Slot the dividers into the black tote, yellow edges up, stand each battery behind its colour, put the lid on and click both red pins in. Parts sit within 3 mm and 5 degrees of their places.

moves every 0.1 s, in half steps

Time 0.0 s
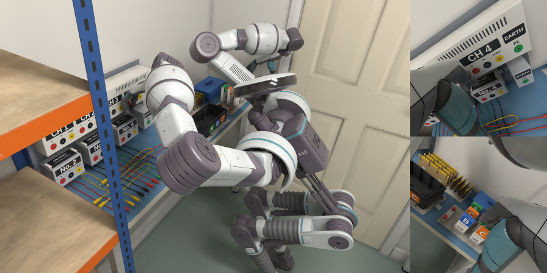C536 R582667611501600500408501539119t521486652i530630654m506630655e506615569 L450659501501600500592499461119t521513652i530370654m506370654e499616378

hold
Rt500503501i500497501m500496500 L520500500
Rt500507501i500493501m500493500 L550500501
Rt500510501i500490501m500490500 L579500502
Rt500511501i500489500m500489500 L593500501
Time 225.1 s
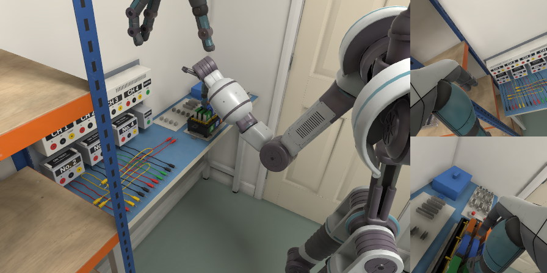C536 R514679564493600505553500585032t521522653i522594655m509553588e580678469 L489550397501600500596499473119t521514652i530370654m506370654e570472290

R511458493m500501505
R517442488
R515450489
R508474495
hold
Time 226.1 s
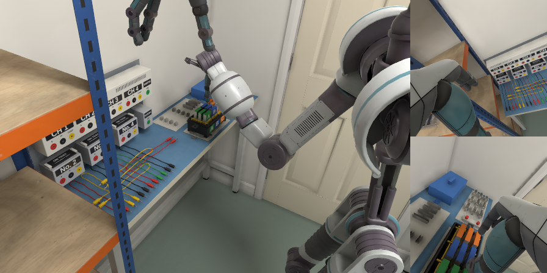C536 R517669562493600504553500585035t521520654i522597655m509554596e578677470 L489550397501600500596499473119t521514652i530370654m506370654e570472290

Rt501471499i506530499m497547556
Rt501473496i507522497m498572546
Ri505514497m499564524
Rt500491498m500532504
Rm500512499
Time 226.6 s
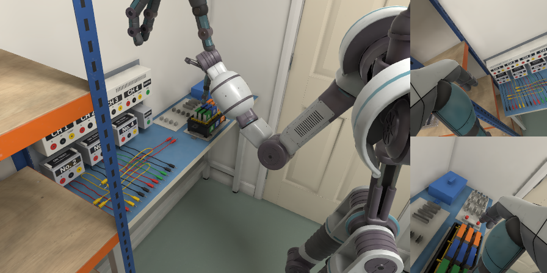C536 R517669562493600504553500585119t521486652i530630653m506626655e578677470 L489550397501600500596499473119t521514652i530370654m506370654e570472290

Rt500499500
Rm500504500
R500500502t500506501i500496501m500498500
R498500520502488500500t500509501i500493501m500493500
R498498544504474498500t500512501i500490501m500490500
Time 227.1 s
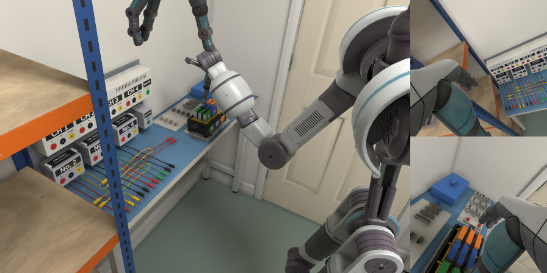C536 R516669564493600505548499588112t522493653i530624655m506625654e579677471 L489550397501600500596499473119t521514652i530370654m506370654e570472290

R500498560504466498500t500511500i500490500m500489500
R500498566502462500500t500511500i500490500m500489500e535502555
R500500566502462500500t500511500i500490500m500489500
R500498566504462500500t500511500i500489500m500489500
R498498564504460500500t500512500i500489500m500489500e540498558
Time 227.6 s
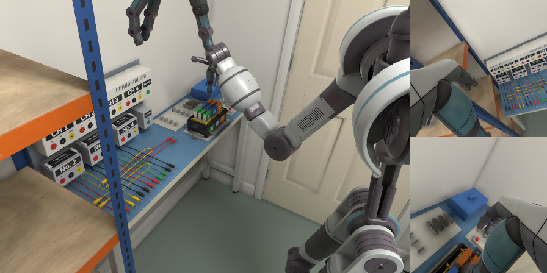C536 R516669581494600505516496599078t522510653i530608655m506608654e586677485 L489550397501600500596500473119t521514652i530370654m506370654e570472290

R498498564504460500500t500512500i500489500m500489500e551496569
R500498566504462500500t500511500i500489500m500489500e549492568
R501496568504462502500t500510500i500489500m500489500
R498496566502462502500t500509500i500489500m500488500
R498500564502460500500t500508500i500489500m500488500
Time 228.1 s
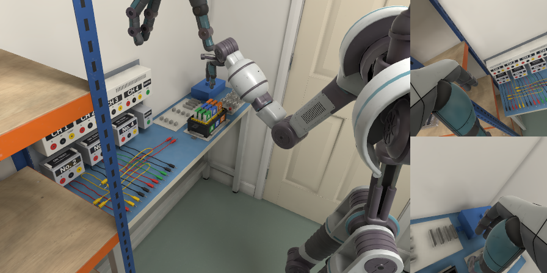C536 R515669598493600504482494598045t522525653i530591655m506591654e596675501 L489550397501600500596500473119t521514652i530370654m506370654e570472290

R498498566504460500500t500508500i500495500m500494500
R500498566504462500500t500502500i500494500m500496500
R500498566504462502500t500502500m500497500
R500498566502462502500t500502500
R501498568502462500500t500501500m500499500
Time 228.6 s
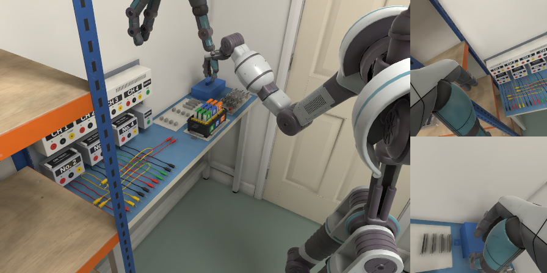C536 R515669615493600504449493586033t522531653i530583655m506584654e604668516 L489550397501600500596500473119t521514652i530370654m506370654e570472290

R499496568504462500500t500506499i500495499m500498500
R499498568504462500500t500501500i501500500m500500501
R499500568504462502500t500502500i500499500m500499500
R499504574502462502500t500499501i500503500m500501500
R502512584502462500500
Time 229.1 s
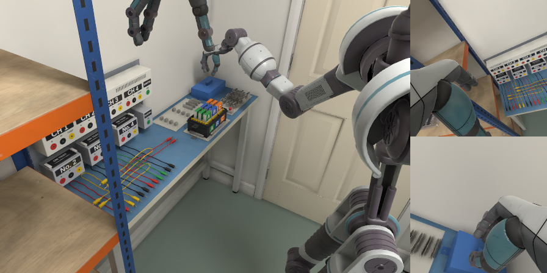C536 R514670633493600504423492564030t522533653i530582654m506583654e607657532 L489550397501600500596500473119t521514652i530370654m506370654e570472290

R503526594502468500500
R503544598502478502500
R504552586500488502500
R505548570
R504530542
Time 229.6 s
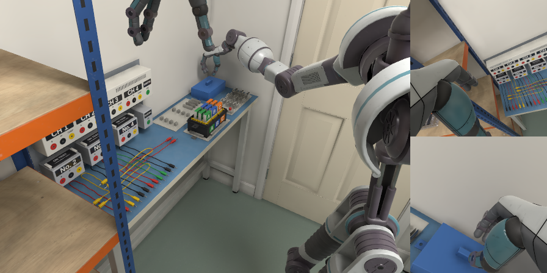C536 R515681654492600503415492552031t522532653i530583654m506584655e602640546 L489550397501600500596500473119t521514652i530370654m506370654e570472290

R502512516
hold
R500498500
R500502500
R496524498
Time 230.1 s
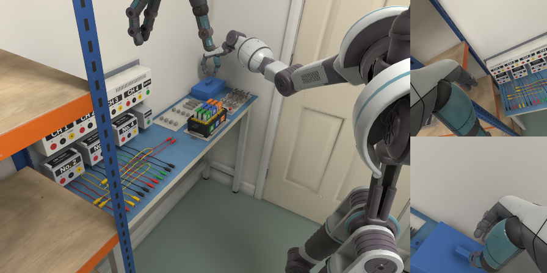C536 R515682655492600504415491552031t522532653i530583654m506584655e601638546 L489550397501600500596500473119t521514652i530370654m506370654e570472290

R493552495
R495562494
R498554498t500502500m500499500
R500532500t500506500i500497500m500495500
R500516500i500496500
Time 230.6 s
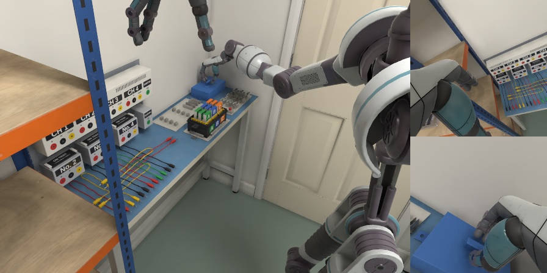C536 R514694654492600503415491552026t522536654i530582654m506581655e600640545 L489550397501600500596499473119t521514652i530370654m506370654e570472290

Rt500506500m500495500
Rt500505500i500496500m500495500
Rt500502500i500496500m500495500
Rt499500499i500496500m500495500
Ri500496500m500495500
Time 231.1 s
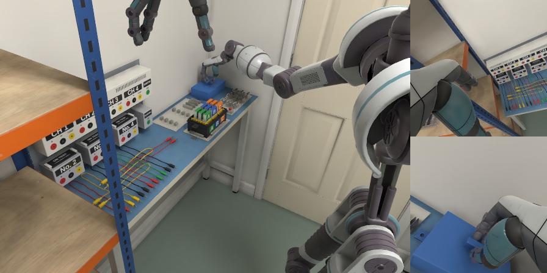C536 R514695654492600504415491552016t522539653i530576654m506574655e600640545 L489550397501600500596499473119t521514652i530370654m506370654e570472290

Ri500496501m500498500
Ri500496500m500500499
Ri500495500
R502498500i500497499m500499499
R502482500t501506499i500495498m500496499
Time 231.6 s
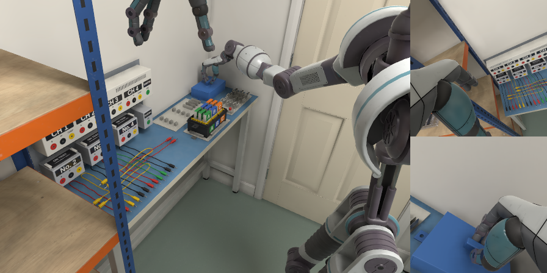C536 R514694654492600504415491552015t521538653i530572655m506573654e600640545 L489550397501600500596499473119t521514652i530370654m506370654e570472290

R500460500t502515496i500490496m500494498
R498426498t502522493i499487495m500493497
R500402496500498500500e501490508
R500388496
R499388492
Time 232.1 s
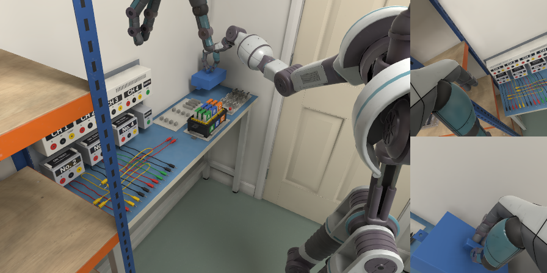C536 R514672654492600504415491551011t521540653i529571654m505572654e601639546 L489550397501600500596499473119t521514652i530370654m506370654e570472290

R497404466
R495430432t502519494m501493498
R493466402
R491488390
R491502382
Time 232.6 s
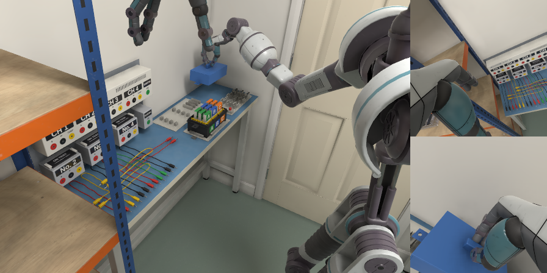C536 R513660633492600505415491552011t521540653i529571654m506571654e607648541 L489550397501600500596499473119t521514652i530370654m506370654e570472290

R489506383e518566442
R491506384e513560443
R491506384
R491504384
R491506382
